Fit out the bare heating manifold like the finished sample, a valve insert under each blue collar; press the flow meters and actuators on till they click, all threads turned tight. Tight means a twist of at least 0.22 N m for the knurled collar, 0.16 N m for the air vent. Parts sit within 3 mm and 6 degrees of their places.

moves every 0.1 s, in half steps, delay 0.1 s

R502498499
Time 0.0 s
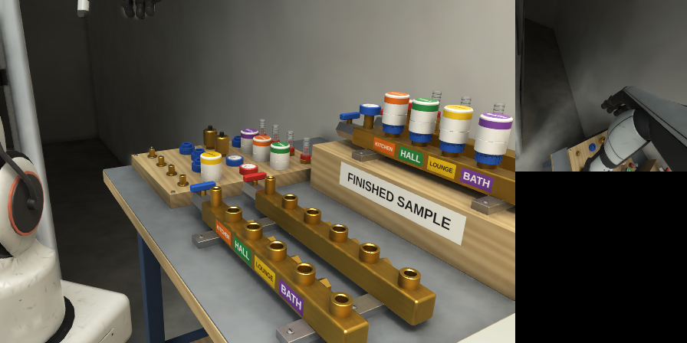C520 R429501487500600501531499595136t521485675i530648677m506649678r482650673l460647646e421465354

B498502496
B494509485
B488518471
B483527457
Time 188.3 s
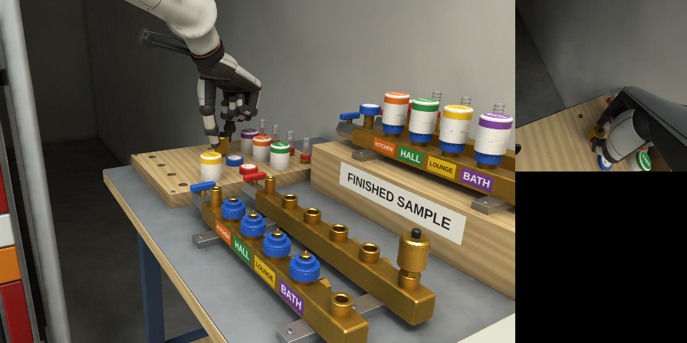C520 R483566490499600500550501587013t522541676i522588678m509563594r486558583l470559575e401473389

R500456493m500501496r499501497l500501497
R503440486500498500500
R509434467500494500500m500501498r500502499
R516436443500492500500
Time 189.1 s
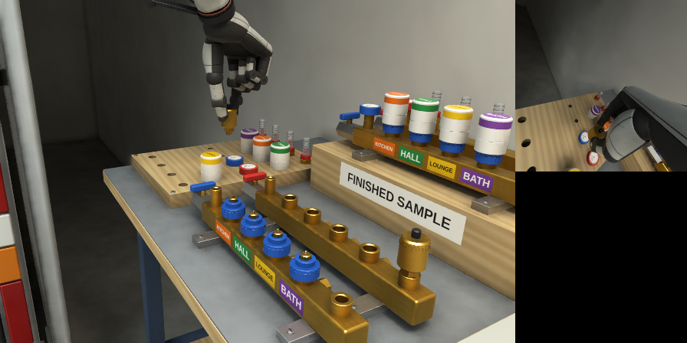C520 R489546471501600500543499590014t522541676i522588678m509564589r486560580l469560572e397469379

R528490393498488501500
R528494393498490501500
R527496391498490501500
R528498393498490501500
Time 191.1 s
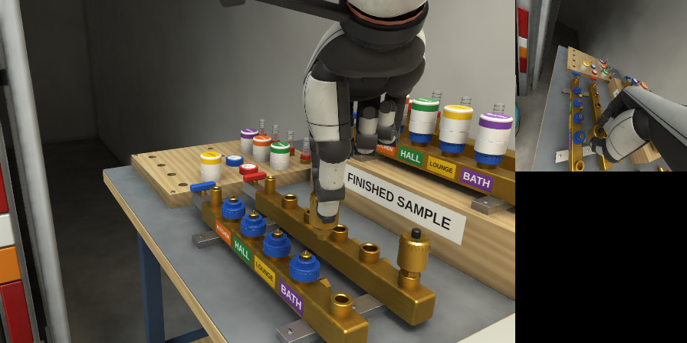C520 R521546359500600501505499600014t522541676i522588678m509564589r486560580l469560572e423480350

R514530442
R507530468498496501500
R503522486
R501510497
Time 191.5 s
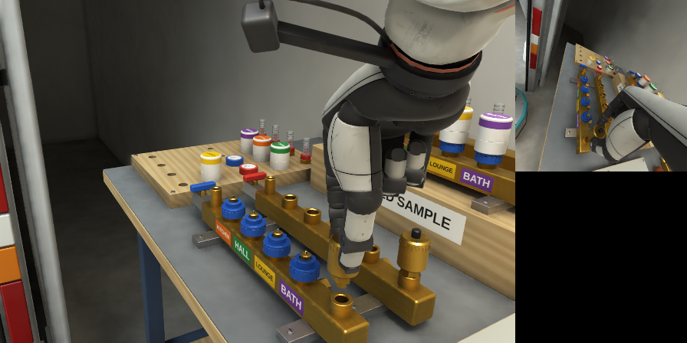C520 R524553348499600501500499600014t522541676i522588678m509564589r486560580l469560572e431488344

hold
R497498502499500498500
hold
Rt502514496r500501499
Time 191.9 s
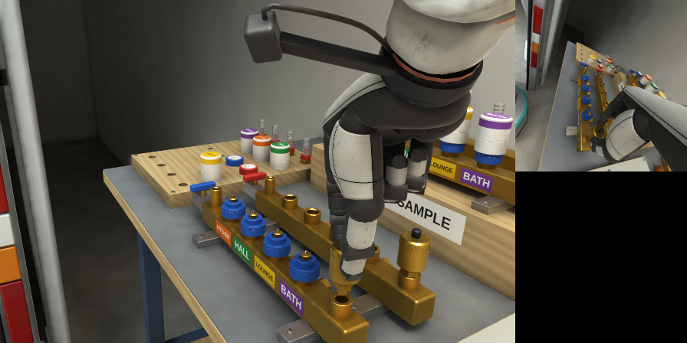C520 R524554348500600500500500600014t522541676i522588678m509564589r486560580l469560572e431488344

R497500499
R497508502
R497512502
R497510502
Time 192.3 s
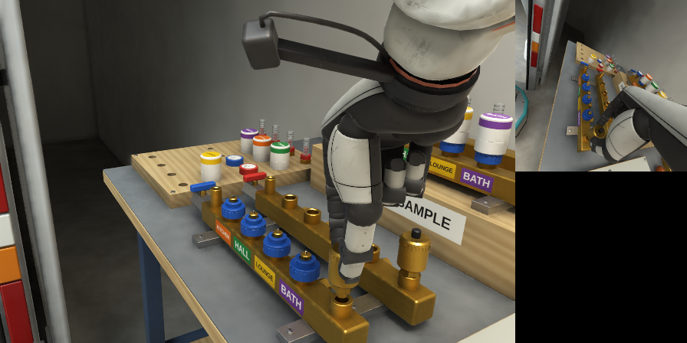C520 R524555348500600500500500600014t522541676i522589678m509564589r486561579l469560572e430487344

R496506501500516500500
R498500501500542500500
R498500501500562500500
R498500501499570498500
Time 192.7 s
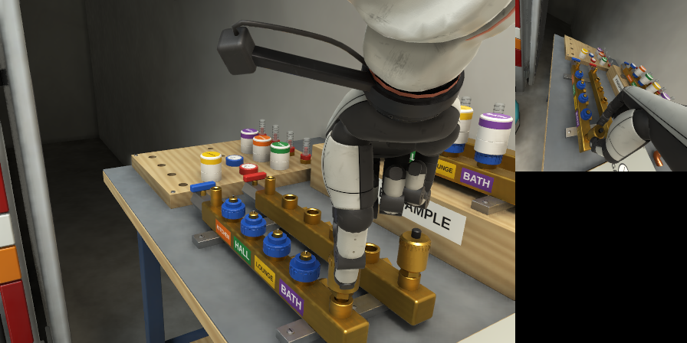C520 R524556348499600500520500598014t522541676i522588677m509564589r486561579l469560572e427484345

R497500499499572498500
R497500499499572498500
R497500499498572497500
R497500499498570497500
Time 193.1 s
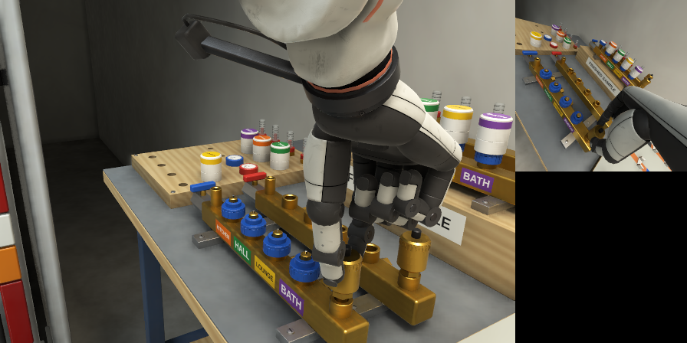C520 R524556348498600500567501574014t522541676i522588677m509564589r486561579l469560572e412474349

R497500499499554496500
R498500501499528496500
hold
R498500501
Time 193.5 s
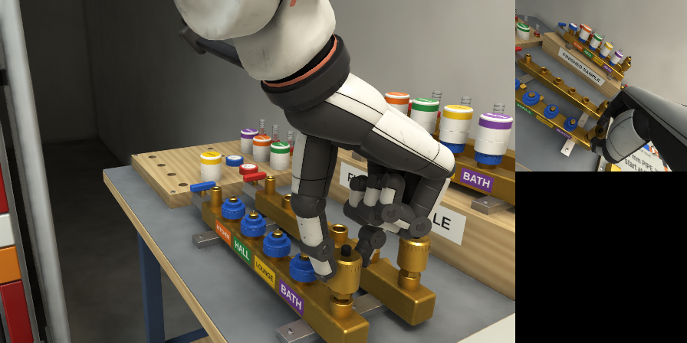C520 R524556348500600501587500550014t521541676i522588677m509564589r486561579l469560572e401469353

hold
Rt501507499i500494499
R497500499498500501500t500499500i500499500
R493498497i500501500
R485496493t500498500i500501500
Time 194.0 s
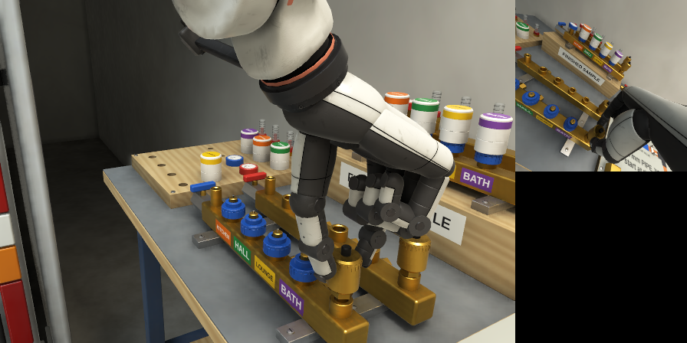C520 R524556348500600500587500550016t521540676i522590678m509564589r486561579l469560572e401469354

R479494476t500498500i500501500
R476492454t500497500i500499499
R470494445t500492500i501502498m500499506r500498505l501498504
R459496455t500490500i501500497m500499508l500498504
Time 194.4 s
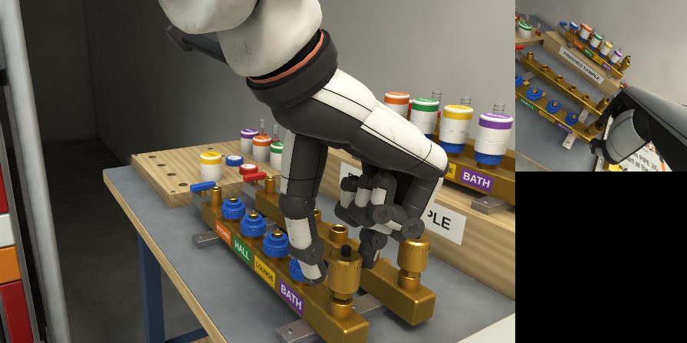C520 R522555343500600500587500550025t521538676i520604680m509564589r486561579l469560572e399468353

R451496482i502498498m500500508r500498509l501497508
R450496512i502498499m500500508r500498507l500499505
R461498534m500499507r499500505l500500504
R479500551i502501501m500500503r500500503l500500502
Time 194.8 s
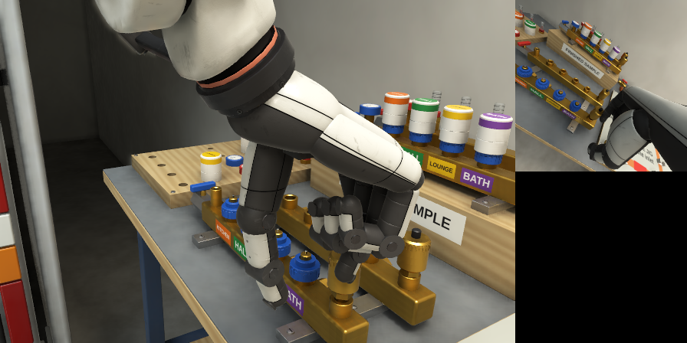C520 R512555338500600500587500549033t521528676i521602676m509563601r486558590l469556580e391466355

R505500550i501504501m500500503r500500503l501500502
R527500540l501500502
R541500518i500508502r500499502l501500502
R548500492i499509502
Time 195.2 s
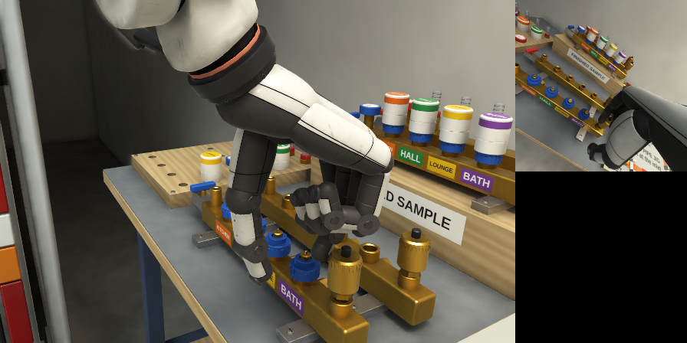C520 R512555347500600499587500550031t521528676i523599677m509562605r486558593l469556583e391466356

R539500468i498509501l500499501
R521500449i498504500l500499501
R495498450i498498500
R471496462i498494500
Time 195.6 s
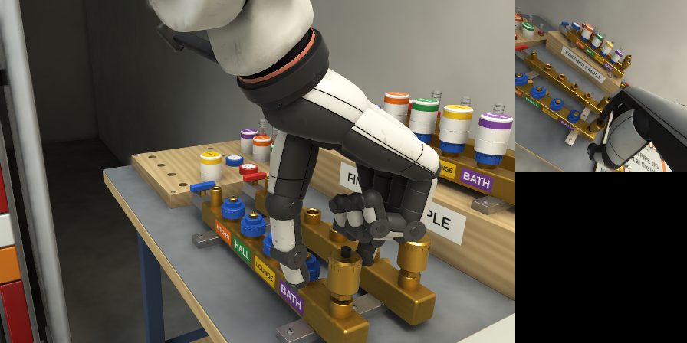C520 R520556343499600500586501550038t521528676i522613678m509562605r486557594l469555584e399468353

R457498483i499491500
R451498510i501489499
R459498533i503489499
R477498555i502493499
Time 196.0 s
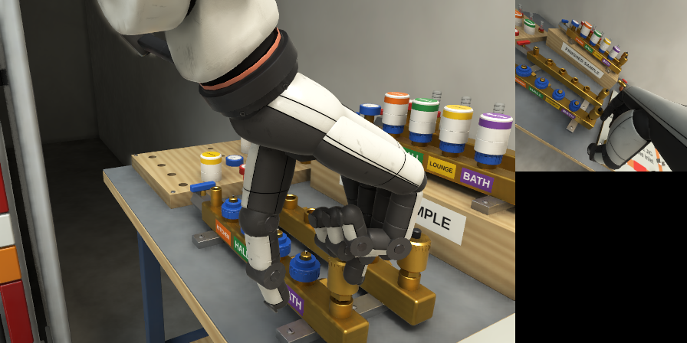C520 R513555337500600499587500549036t521528676i519608678m509562605r486557594l470555585e393467353

R503498554i501499500
R527502540i501503501
R540500516i500506501
R545498491i499509501
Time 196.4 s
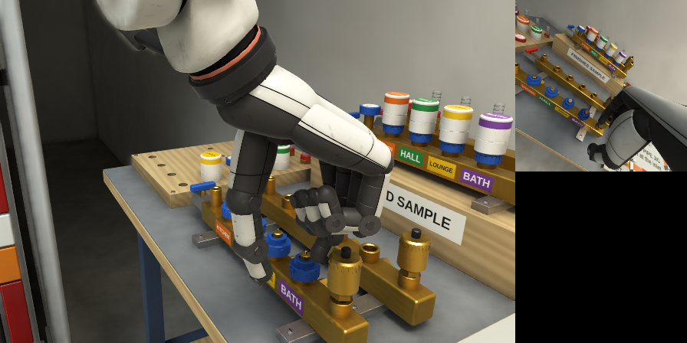C520 R512556347500600499587501549030t521528676i523596677m509562605r486557594l470555585e391466356

R539498468i498511501
R526500446i497509501
R497502446i497500500
R470498460i498495500
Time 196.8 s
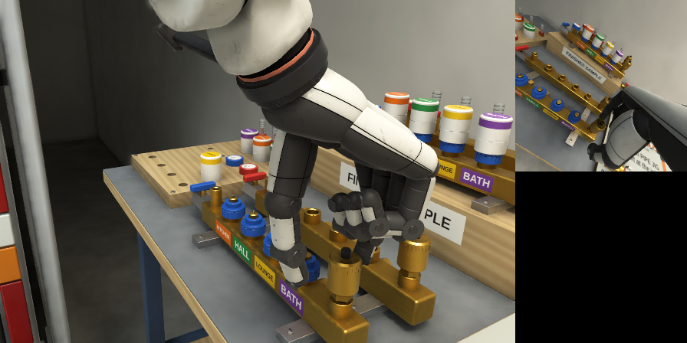C520 R520556343499600500586501551038t521528676i522612678m509562605r486557594l470555585e399468353

R455496485i499493500
R451498510i501491500
R459498533i502490500
R476500553i502493499
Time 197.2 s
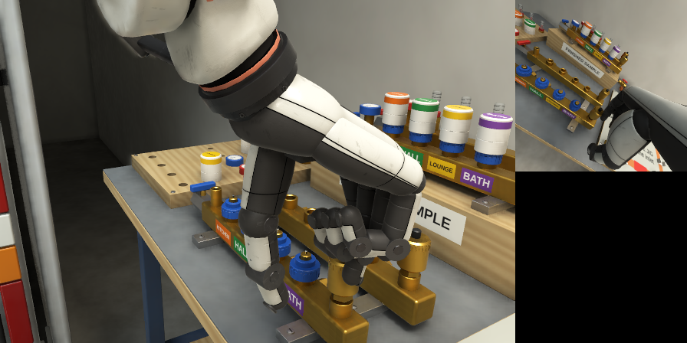C520 R513556337501600499587500549036t521528676i519608678m509562605r486557594l470555585e393467353

R505500553
R527502540i501503500
R541500518i500507501
R546500493i499510502
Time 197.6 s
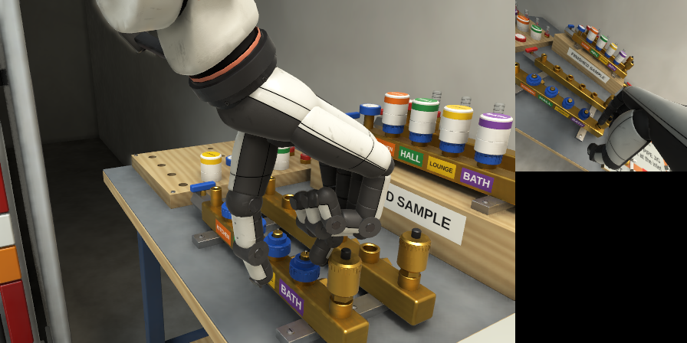C520 R512556347500600499587500549030t521528676i523596677m509562605r486557594l470555585e391466356

R539498478i498512502
R523500477i497509501
Ri497501500
Ri498499499
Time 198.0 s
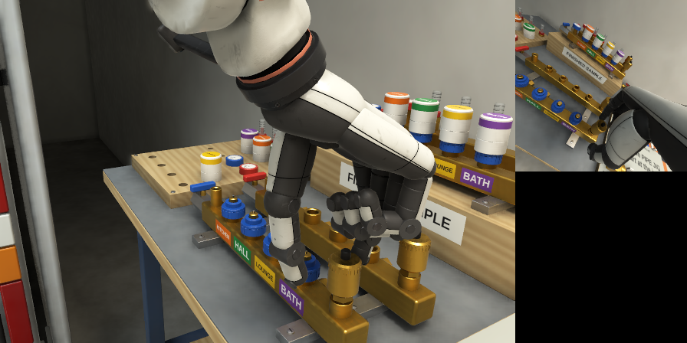C520 R520556345499600500587501550037t521528676i521610679m509562605r486557594l470555585e398468354

Ri499497499
Ri500496499
R498496497i501495500
R499496477i501494500
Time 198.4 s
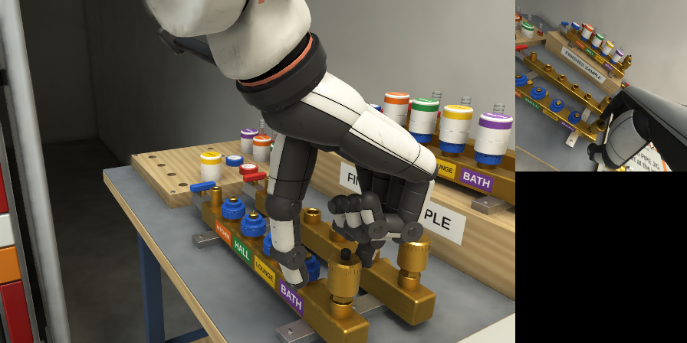C520 R520556345500600500587500550037t521528676i520610678m509562605r486557594l470555585e398468354

R496496459i501493500
R481498458i501491499
R462500473i501489499
R452500497i501489499
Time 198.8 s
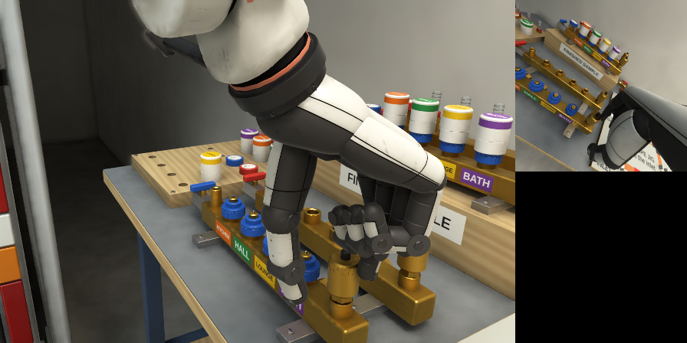C520 R518556338500600499587500549037t521528676i520610678m509562605r486557594l470555585e398468352

R453498523i502491499
R472500551
R498500564
R520500554i500503501
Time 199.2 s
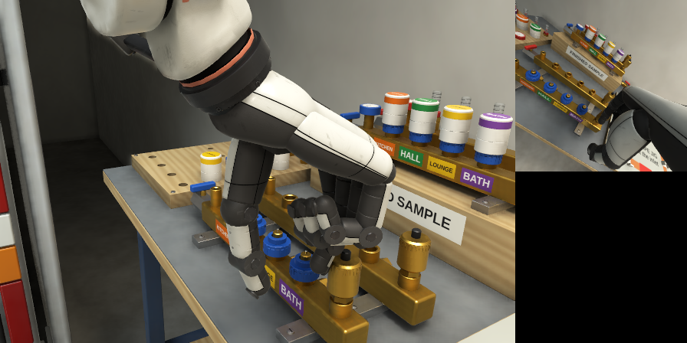C520 R511556345500600500587500549030t521528676i522597677m509562605r486557594l470555585e390466356

R532500529i500505501
R537500494i499505501
R532500466i499504500
R516498443i499503500
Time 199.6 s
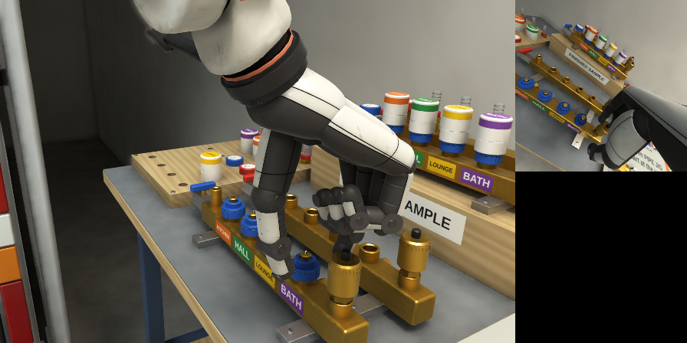C520 R519556347499600500586501550035t521528676i522607678m509562605r486557594l470555585e397468354

R500500430
R478500443i499492499
R461498468i500490499
R458496507i500494500
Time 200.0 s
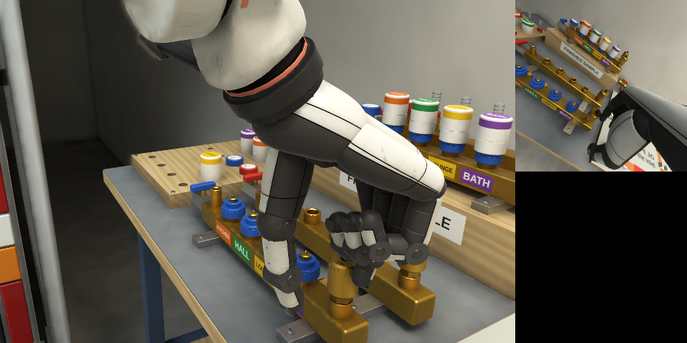C520 R517556336500600500587500550035t521528676i521606678m509562605r486557594l470555585e398468352

R463498535i500499500
R478500556
R496500566i501505501
R519502555i500508502
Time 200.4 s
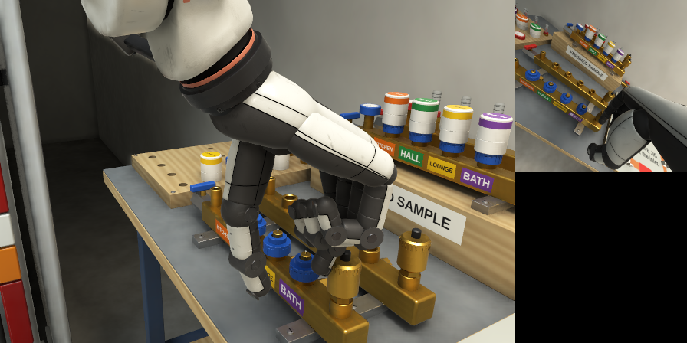C520 R511556343500600500587500549031t521528676i521597677m509562605r486557594l470555585e391466355

R534502532i500511502
R538500496i500505500
R534498465i500500499
R519498443i499498499
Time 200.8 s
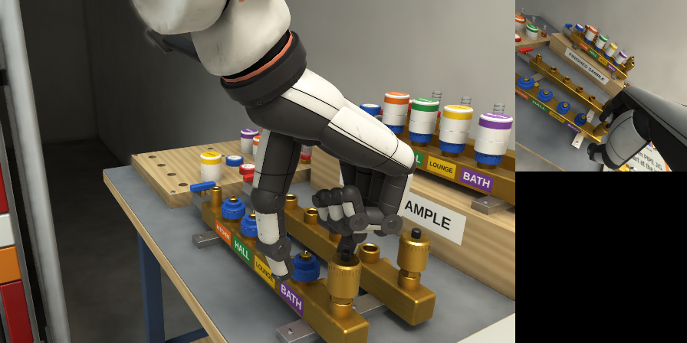C520 R518556347499600499587501550036t521528676i522609678m509562605r486557594l470555585e395467355

R501500434i499494500
R477498445i500490500
R462498470i501490499
R458498507
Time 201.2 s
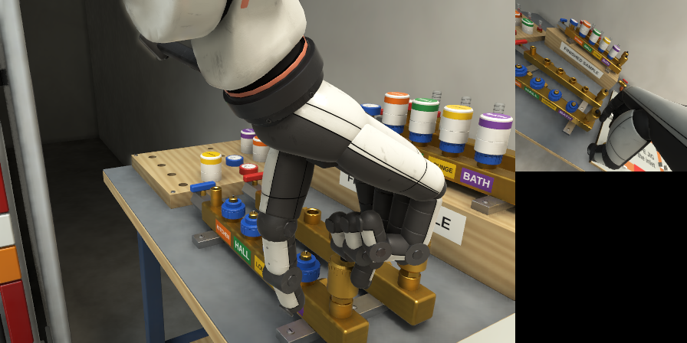C520 R516556336500600500587500550034t521528676i521604678m509562605r486557594l470555585e397468352

R463498535i500501500
R478498556
R495500567i500505501
R518504558i500509501
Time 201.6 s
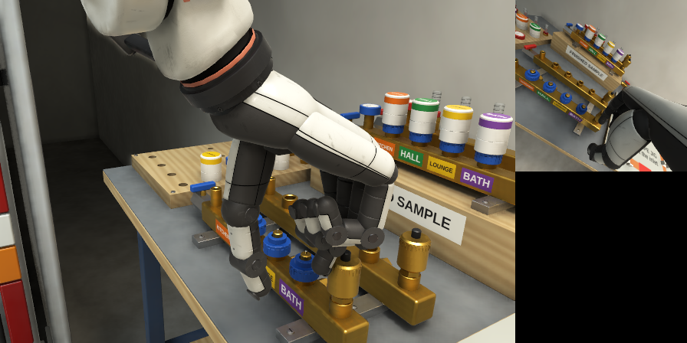C520 R511556343500600500587500549031t521528676i522597677m509562605r486557594l470555585e391466355

R535500534i499511502
R540500494i500503500
R534498465i500499500
R518498444i500498500
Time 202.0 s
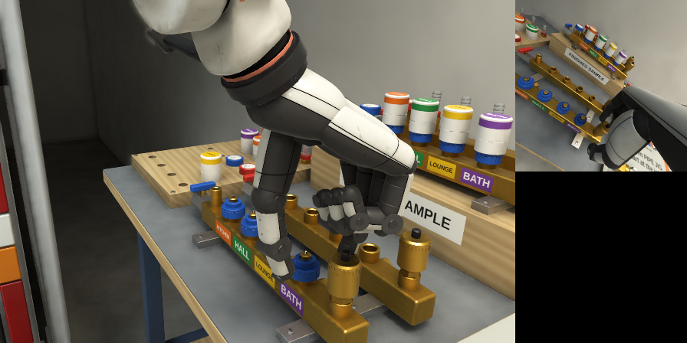C520 R519556346499600500587501550037t521528676i522610678m509562605r486557594l470555585e397468354

R501498434i499495499
R477500445i500490499
R461500468i501489499
R458496507
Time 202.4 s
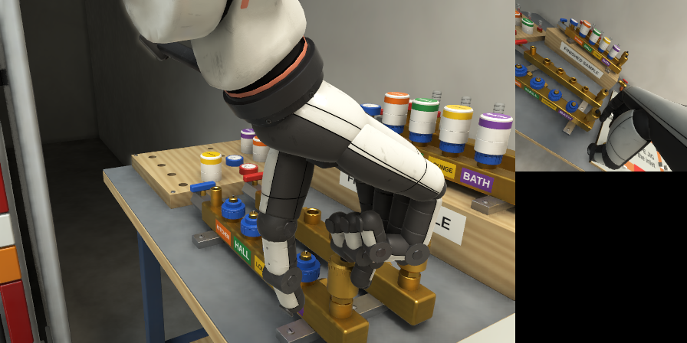C520 R516556336500600500587500550034t521528676i521604678m509562605r486557594l470555585e397468352

R463496535i500501500
R479498558
R496502566i500505501
R518504558i500509501
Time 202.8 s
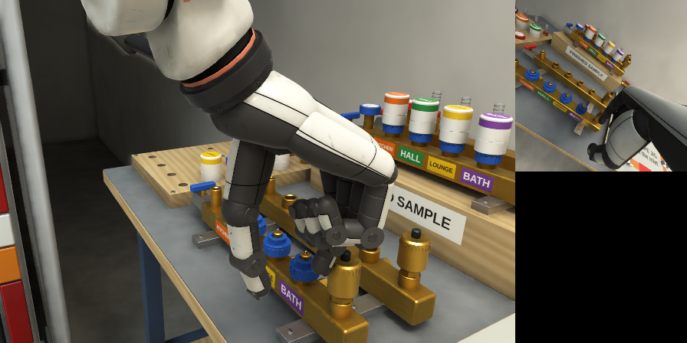C520 R511556343500600500587500549030t521528676i522597677m509562605r486557594l470555585e391466355

R534500532t500502500i499507501
R541498496i499500500
R538500471t500502500i500498500
R531502478t500504500i500501500
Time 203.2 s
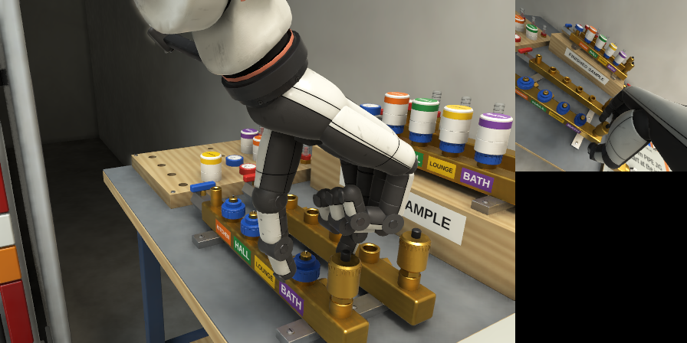C520 R519556347499600500587501550033t521530676i522607678m509562605r486557594l470555585e397468354

R525506495t500505500i500493499m500500499r500500499l501500499
R517504508t501513498i501484498m500500496r500500496l501501497
R511504509t502523494i503474494m500500495r500500496l501501496
R506500505501502497500t500497501i499502501m500500502r500500502l500500501
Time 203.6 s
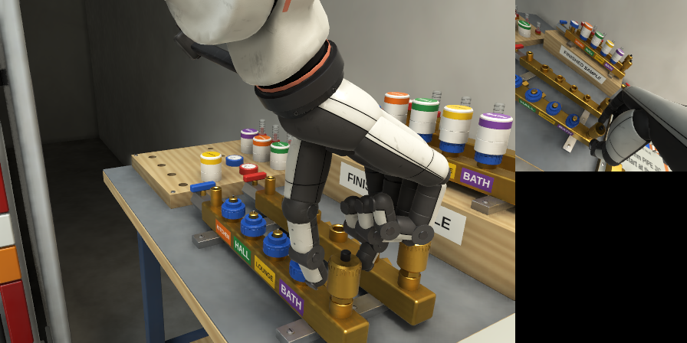C520 R524557347499600500587501550012t522544674i523593676m509562601r486557591l470556582e401469353

R499500503502504499500t499492502i499504501r500500503
R498498501500504500500t500506499i500494499m500500501r500501500l500500501
R497498499500506500500t502522494i503477494m500500495r500500496l500500496
R497498499499510498500t503528492i504473492r500500496l501501496
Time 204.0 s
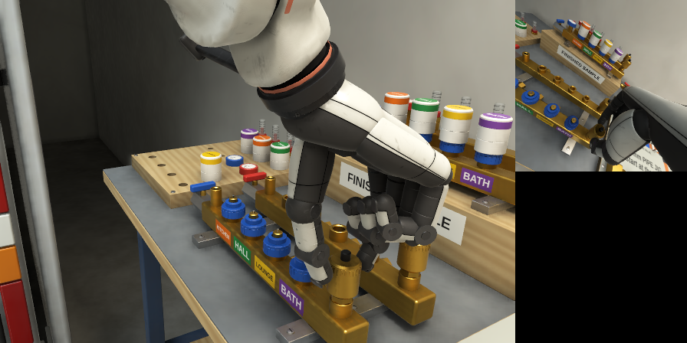C520 R524558347499600500588500547013t522542675i522592676m509562603r486557592l470556583e401469354

R498498501499518498500m500500495r500500496l501501496
R498498501500526500500t502524493i503475492m500500496r500500496l501501497
R497498499500532500500m500500496r500501496l500501497
R497498499497536499500t505525492m500500496r499501496l500501497
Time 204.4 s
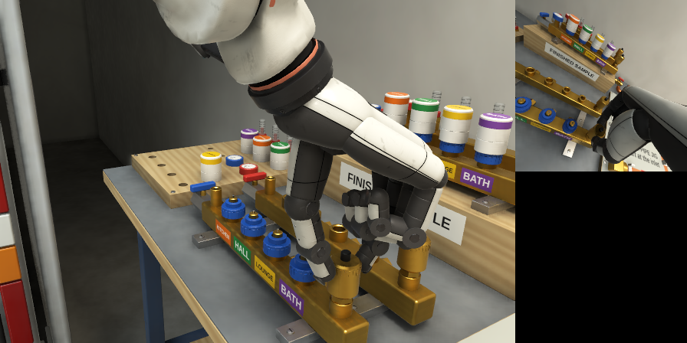C520 R524558347500600501595500530011t519544675i523590677m509562596r486557586l470557577e397467356

R497498499497538499500m500500496r499501496l500501497
R499500498497538499500m500500496r500501496l500501497
R498500497498538501500t507525492m500501496r500501497l500501497
R496500498498538501500
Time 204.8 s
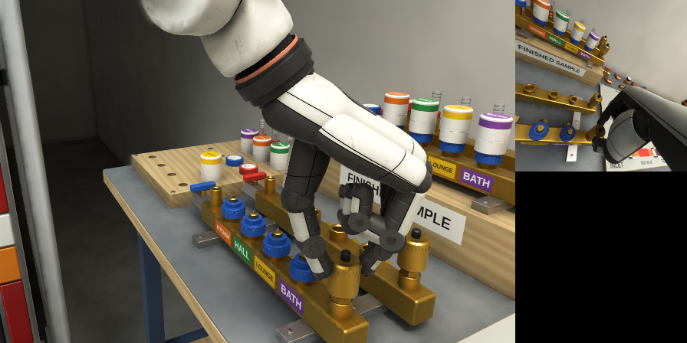C520 R524558348500600500600500506011t518544675i523590677m509562591r486558581l469559574e394466357

R498500497497538499500t509525492m500501498r499502499
R498500497497538499500
R496500498498538501500
R498500497498530501500i502477492r500502499
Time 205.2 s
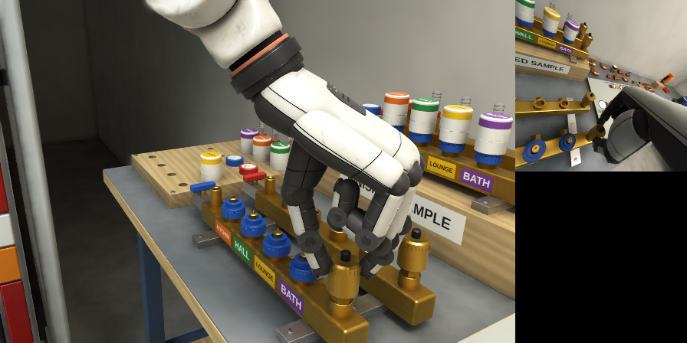C520 R524558348500600501597500476011t516544675i524590677m509564589r486560580l469559572e391466360

R499498498500496500500t513525492
hold
hold
hold
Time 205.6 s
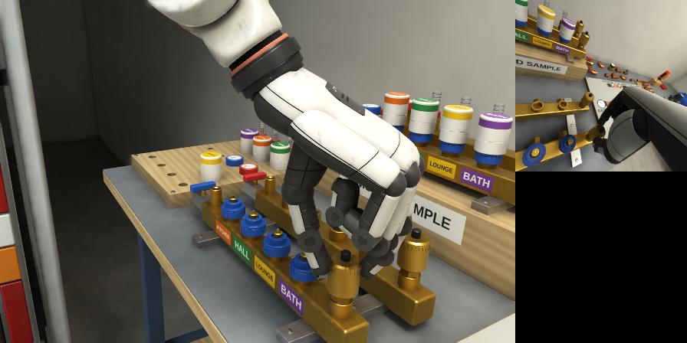C520 R524558348500600501598500479011t516544675i523589677m509564589r486561580l469559572e391466360

Rt514526492
Rt512521494i502482494
Rt505508498i501493498
Rt500499500i500501500
Rt500499500
Rt500499500i500501500
Rt500498500i500502500
Rt501494500i500505500m500500502r500499501l500499501
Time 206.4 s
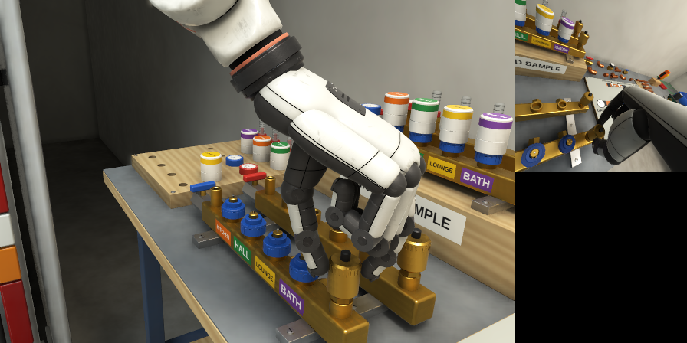C520 R524557348500600501597500478015t516541675i523592677m509564589r486561580l469559572e392466360

Rt503493501i499507501m500499508r500496504l501498505
Rt504495501m500499508r500498504l500498504
Ri499502501m499500509r500498509l501498508
R498498501m499500508l501499505
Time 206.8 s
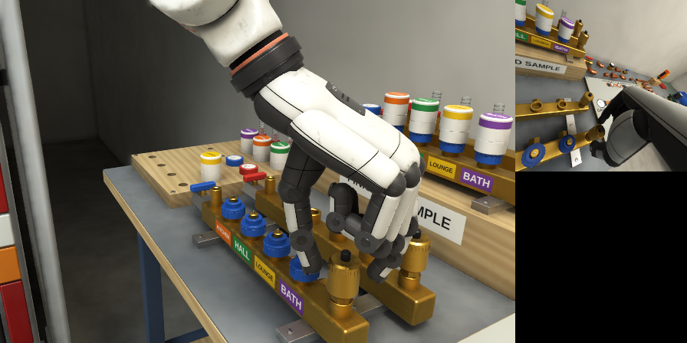C520 R524557348500600501597500478025t520534676i522599678m509562598r486558586l469556578e392466360

R498484501t501499501i499500500m500500503r500499504l501500504
R498468501497500499500m500500503r500500503l501500502
R498460504t501500500m500500503r500500503l500500503
R497464509r500500503
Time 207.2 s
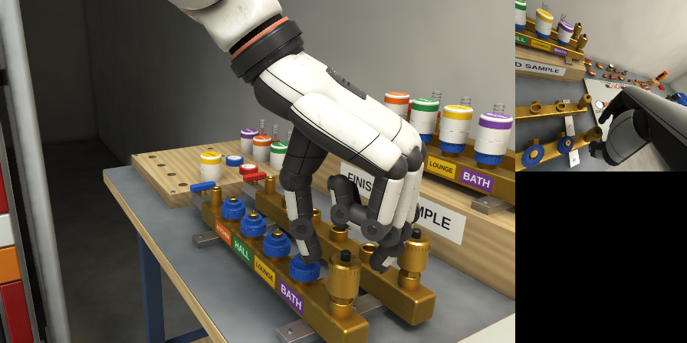C520 R524553348500600500597500478026t521533677i521600678m509562603r486557591l470556582e391466360

R493474529500494500500m500500502
R490484553501486502500r500500501
R487490577501480502500
R486494592500476500500
